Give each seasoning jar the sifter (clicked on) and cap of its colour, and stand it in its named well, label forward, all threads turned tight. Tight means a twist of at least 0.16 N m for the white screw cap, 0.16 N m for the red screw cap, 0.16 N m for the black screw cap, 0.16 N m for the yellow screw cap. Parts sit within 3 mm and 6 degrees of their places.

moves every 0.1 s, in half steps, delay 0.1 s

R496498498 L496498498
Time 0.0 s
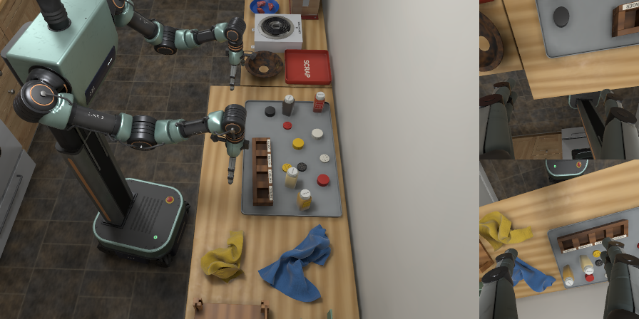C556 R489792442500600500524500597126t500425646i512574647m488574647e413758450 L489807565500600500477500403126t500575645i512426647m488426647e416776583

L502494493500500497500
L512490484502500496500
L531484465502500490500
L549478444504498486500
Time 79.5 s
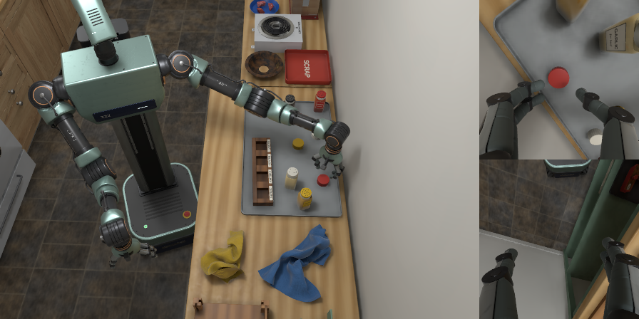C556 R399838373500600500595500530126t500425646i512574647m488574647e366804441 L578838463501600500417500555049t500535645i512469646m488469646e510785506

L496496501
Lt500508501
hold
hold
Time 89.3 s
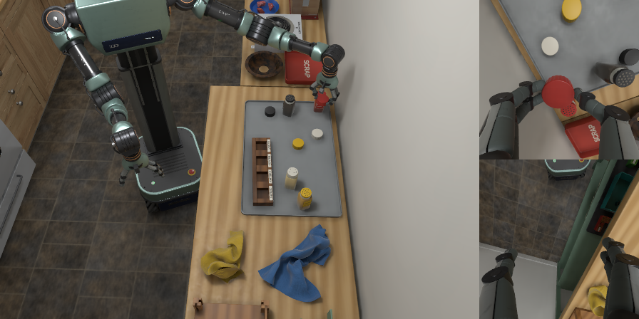C556 R402816442500600500595500531126t500425646i512574647m488574647e368781510 L581820540500600500413500549040t500529645i512472646m488471646e513765584

hold
hold
hold
hold
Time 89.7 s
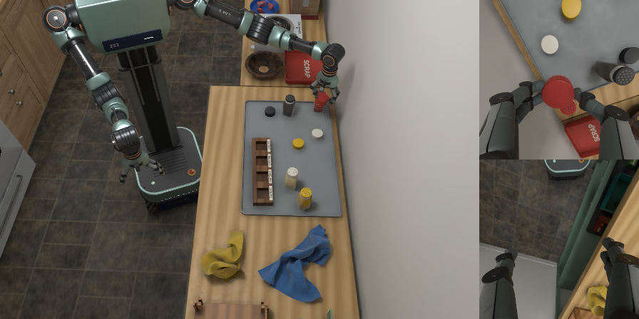C556 R402815443500600500595500531126t500425646i512574647m488574647e368782511 L581820542500600500413500548040t500529645i512472646m488471646e513765584

hold
hold
L498498515500498500500
L501500531500496500500
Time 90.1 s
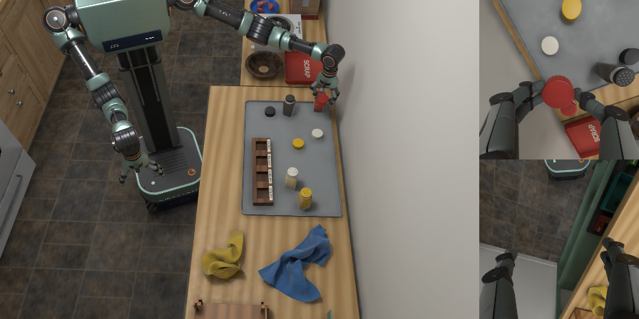C556 R402815442500600500595500531126t500425646i512574647m488574647e368782510 L581820541500600500413500548040t500529645i512472646m488471646e513765584

L505504557500490500500
L510506579499484498500
L512508590499480498500
L511508591500480500500
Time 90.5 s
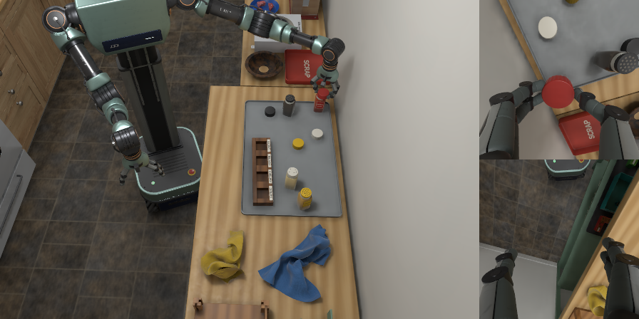C556 R402815443500600500595500531126t500425646i512574647m488574647e368782510 L583822554500600500409500541040t500529645i512472646m488471646e514764594

L509506580500482500500
L506504561500488500500
L503502543500492500500
L500500524
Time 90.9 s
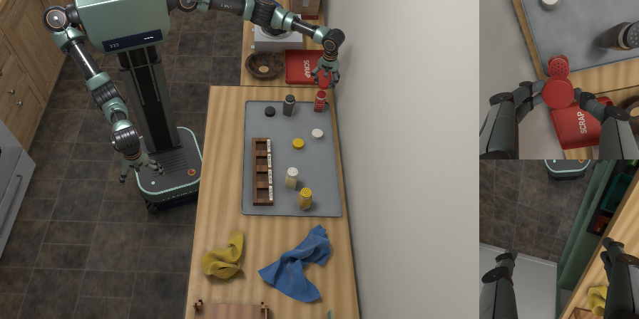C556 R402815443500600500595500531126t500425646i512574647m488574647e368781510 L586824569500600500405500531040t500529645i512472646m488471646e516760607

L498496513500498500500
hold
R497498503
hold
hold
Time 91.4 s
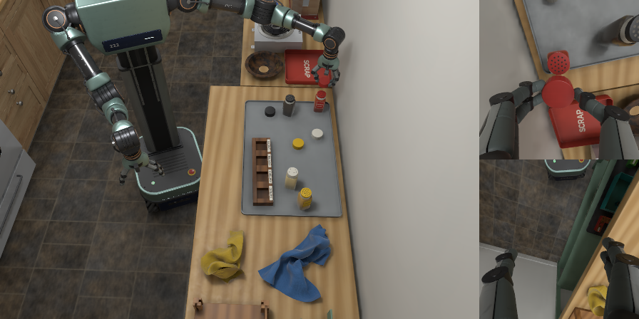C556 R402815443500600500595500531126t500425646i512574647m488574647e368782510 L586824570500600500404500529040t500529645i512472646m488471646e516758608

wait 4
L493498495499500496500
L489500488501500492500
L484502479502500487500
L483504472501500486500
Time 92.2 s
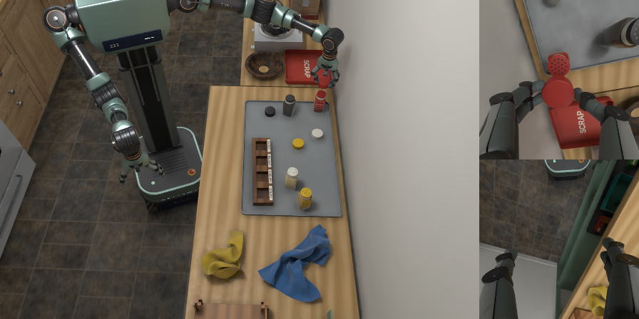C556 R402815443500600500595500531126t500425646i512574647m488574647e368782510 L586824569503600500404502529040t500529645i512472646m488471646e516758610

L481506469500500484500
L483506475499500487500
L487506482501500492500
L491506489500500494500
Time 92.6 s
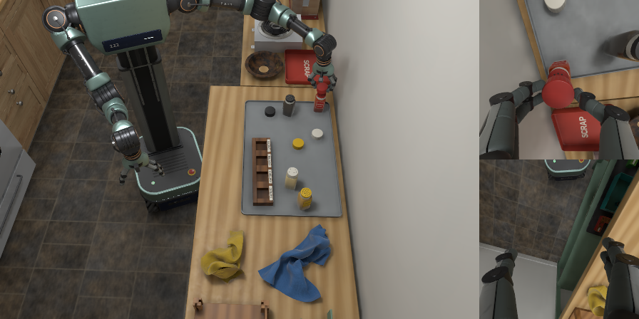C556 R402815443500600500595500531126t500425646i512574647m488574647e368782510 L583826563512599501405512530040t500529645i512472646m488471646e515757614

L493506495
L494506500
L497506503
L497504503
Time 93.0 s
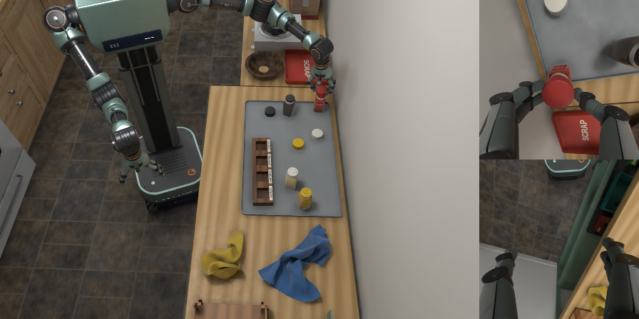C556 R402815443500600500595500531126t500425646i512574647m488574647e368782510 L582828561515599501405514530040t500529645i512472646m488471646e515759614

L498502504
L500500503
L500500503
L500498503500500503500
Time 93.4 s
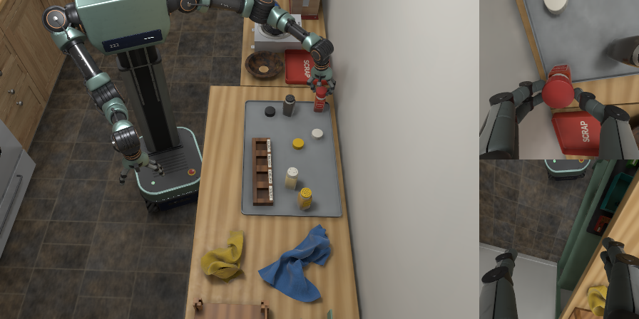C556 R402815443500600500595500531126t500425646i512574647m488574647e368782510 L583829561515599501405514530040t500529645i512472646m488471646e515760613

L501498504498500507500
L500500503498500510500
L500502503499500511500
L498502501499500514500
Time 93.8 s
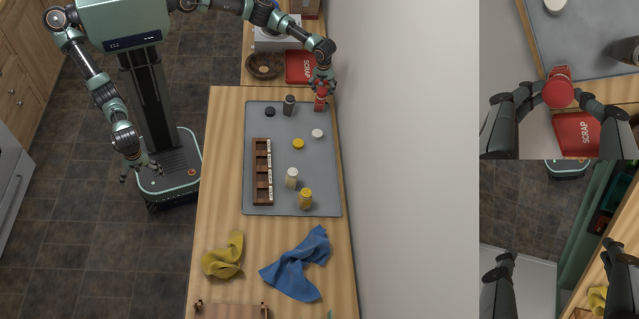C556 R402815443500600500595500531126t500425646i512574647m488574647e368782510 L584829561510599500405510529040t500529645i512472646m488471646e514762610

L497502503498500513500
L496502501499500511500
hold
L496498501
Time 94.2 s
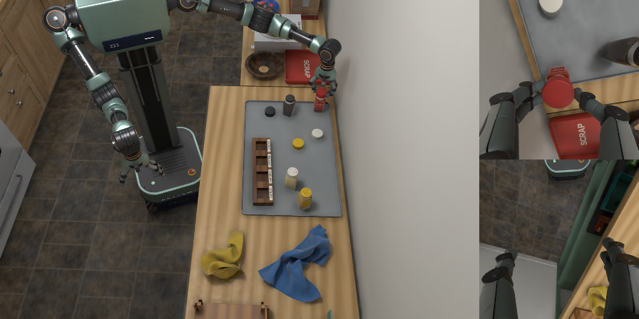C556 R402815443500600500595500531126t500425646i512574647m488574647e368782510 L584831561501600500404501529040t500529645i512472646m488471646e514765602

hold
hold
L494504502
L496512501500502500500
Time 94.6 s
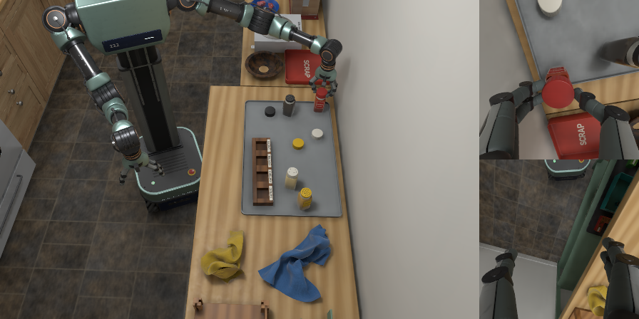C556 R402815443500600500595500531126t500425646i512574647m488574647e368782510 L584831561500600500404500529040t500529645i512472646m488471646e514765601

L496512501500516500500
L496504501499534498500
L495504504500554500500
L495504504500570500500
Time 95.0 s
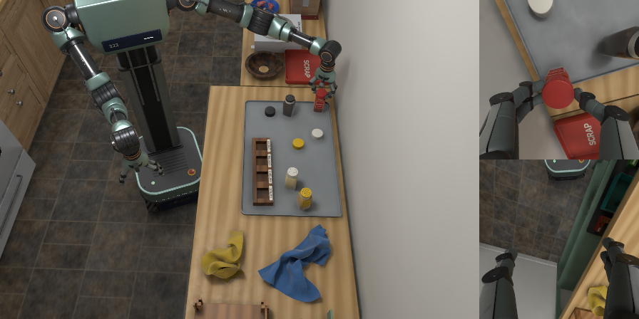C556 R402815443500600500595500531126t500425646i512574647m488574647e368782510 L584832561501600500410501544040t500529645i512472646m488471646e514766600

L496504501500586500500
L497504503500594500500
L497504503500584500500
L496504501500564500500
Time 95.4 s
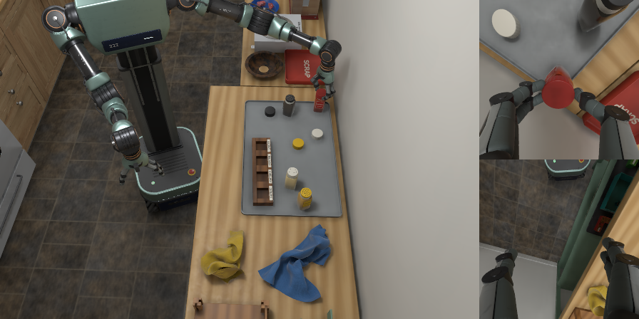C556 R402815443500600500595500531126t500425646i512574647m488574647e368781510 L584833562501600500450501587040t500529645i512472646m488471646e514766600

L496502501500536500500
L496500501
L496498501
L496496501
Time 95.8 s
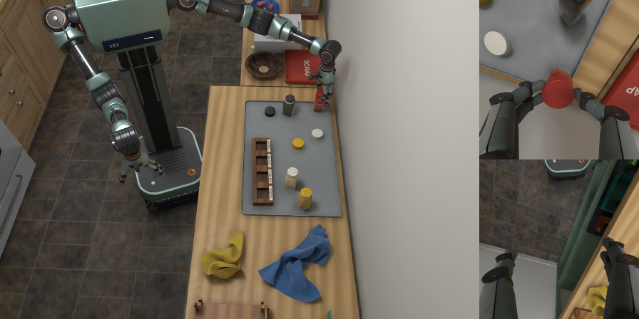C556 R402815443500600500595500531126t500425646i512574647m488574647e368781510 L584833562501600500470501596040t500529645i512472646m488471646e514766600

hold
L496496501
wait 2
L496484501t500472490i500523493m500525492
L493472498t500470488i500525492m500526491
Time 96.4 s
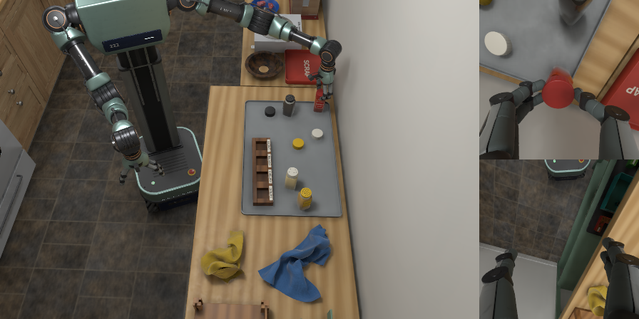C556 R402815443500600500595500531126t500425646i512574647m488574647e368782510 L584832562500600500470501596040t500529645i512472646m488471646e514766601

L485464486500494500500m500527491
L470468468500486500500
L450468440500474500500
L436472418500464500500
